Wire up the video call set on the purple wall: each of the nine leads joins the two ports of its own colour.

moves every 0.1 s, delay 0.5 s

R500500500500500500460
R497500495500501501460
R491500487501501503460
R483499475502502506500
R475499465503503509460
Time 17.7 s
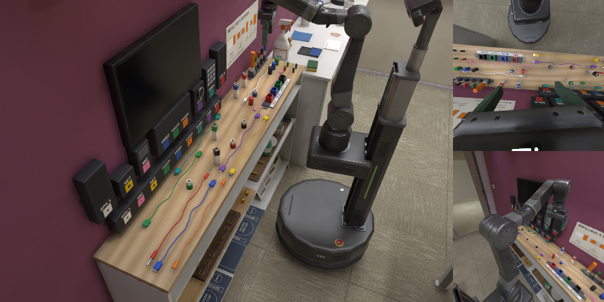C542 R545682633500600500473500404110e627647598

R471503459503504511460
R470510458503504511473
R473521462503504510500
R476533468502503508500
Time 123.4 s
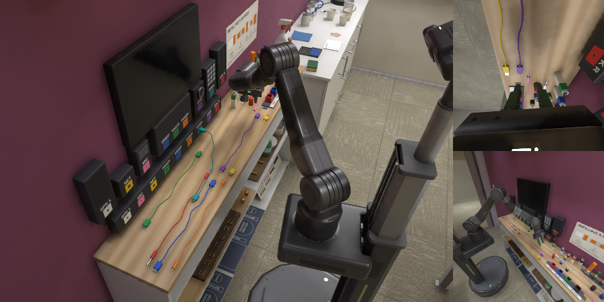C542 R531753616512591541405499532031e542645518

R500499499500500500500
R500498498
R500500498
R501507498500501500500
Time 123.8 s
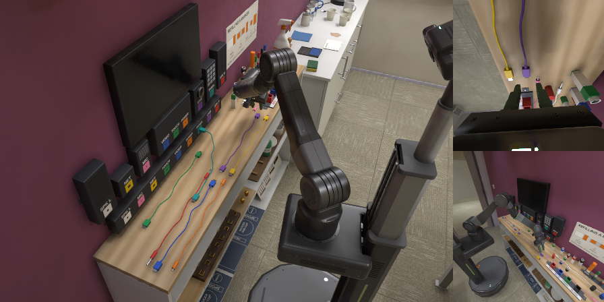C542 R538765621516590539409499541031e543654526

R501515498500502499500
R501519499
R501520499499501499500
R501518499
R500515499
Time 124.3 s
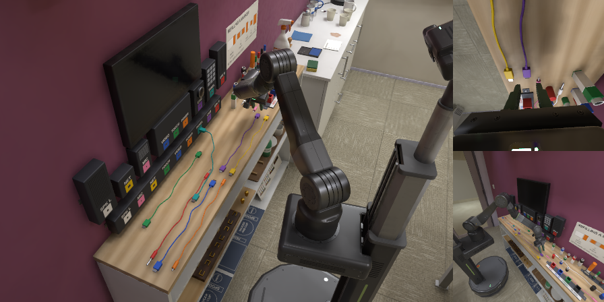C542 R539765621516591539409499541031e543655527

R500507499
hold
hold
R501499499500500501468
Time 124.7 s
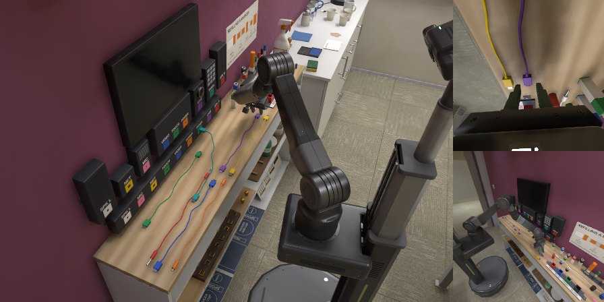C542 R539773621518591538410500543031e542660530

hold
hold
hold
hold
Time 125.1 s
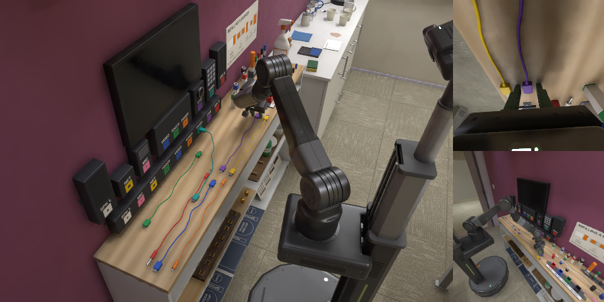C542 R539778621519591538410501543031e541663532

hold
hold
R500496498
R500493498
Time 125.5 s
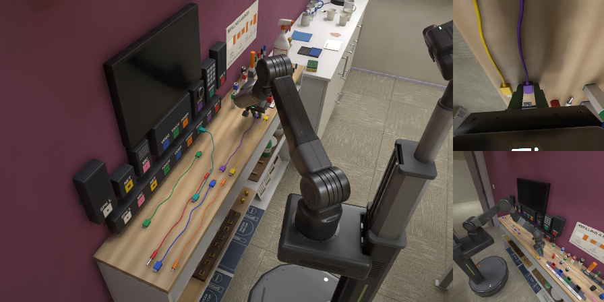C542 R539778621518591538410500543019e541663532

R500487498
R500482497
R499475495501499500500
R497471494500498500500
R496465492500497500500
R494460490500496499500
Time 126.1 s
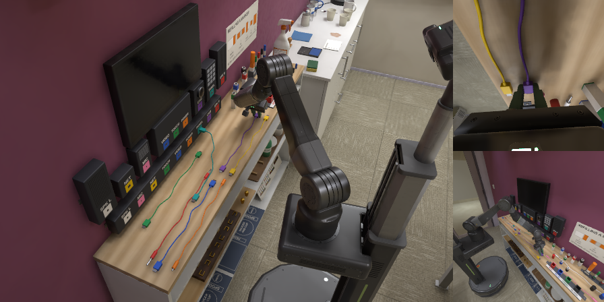C542 R539776621518591538410500543018e541662531

R492454487500495500500
R491450484500495500500
R489449481500494500500
R487449479500492500500
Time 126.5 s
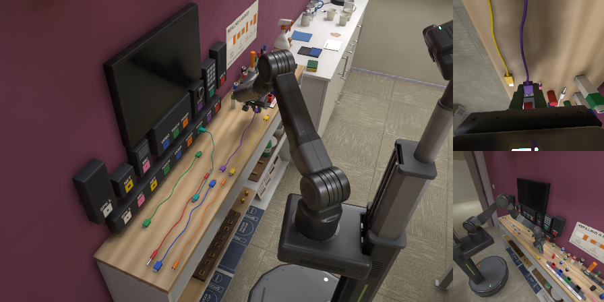C542 R538767619517591538409500542018e542656527

R485452475499491500500
R483454472500491500500
R482456470500491500500
R481458467500491500500
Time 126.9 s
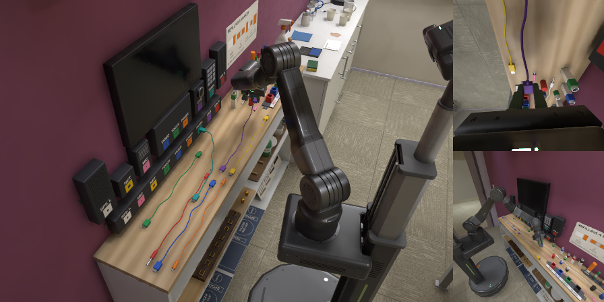C542 R534748615515591540406500535018e544644517

R480460465500491500500
R479462463499491500500
R478464462499492500500
R478466460500492500500
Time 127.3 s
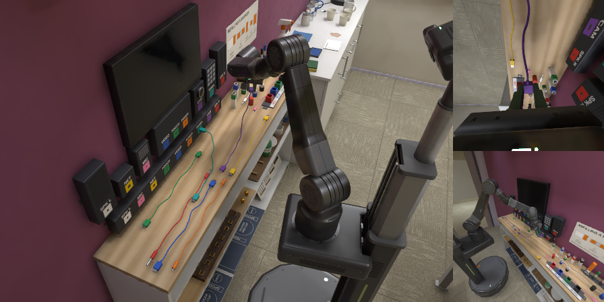C542 R528727605510590541403500523018e546631502

R478466459500492500500
R478466459500492500500
R478466460500493500500
R477467459499494500500
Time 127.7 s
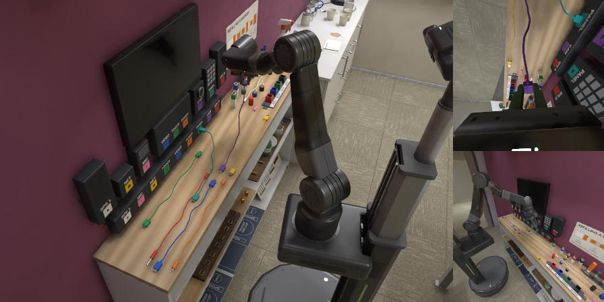C542 R519710590504591542400500510018e550622487

R476468459499495500500
R474471460500496501500
R472475460
R470478460500501500500
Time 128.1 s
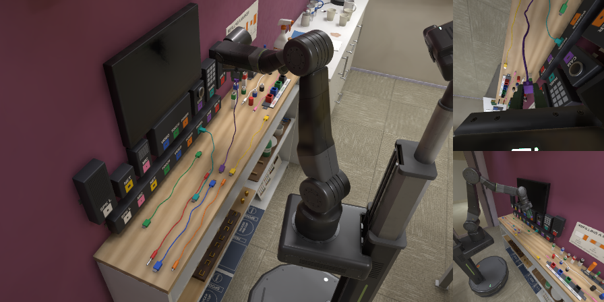C542 R509696573499590543400500498018e554616472

R468482461499503500500
R466486462499505500500
R465490462500507500500
R464493463500509500500
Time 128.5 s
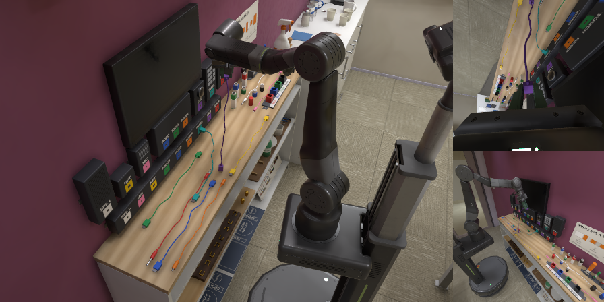C542 R498682556496590542401500490018e559613462

R465496466500509500500
R468499470499509501500
R473500475499508501500
R478500479500507500500
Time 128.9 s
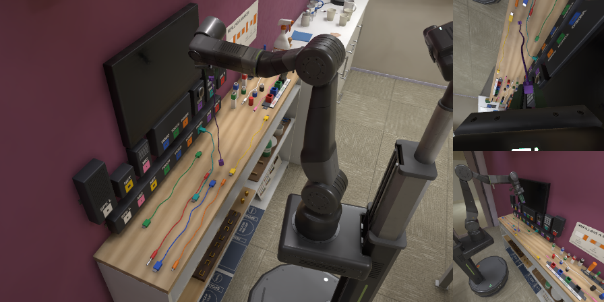C542 R484674539498591542400500494018e557613457

R482499482500506500500
R486499486500504500500
R492500491500503500500
R496499494
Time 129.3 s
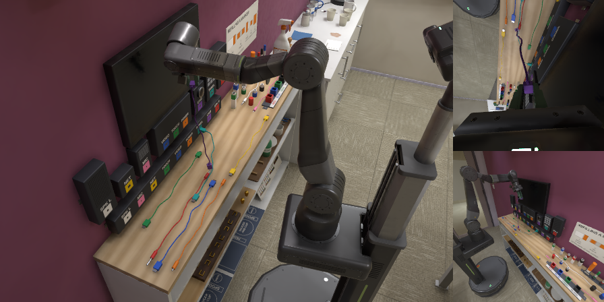C542 R471672526503590543400501506018e548615456

R499499497
hold
R501500500
hold
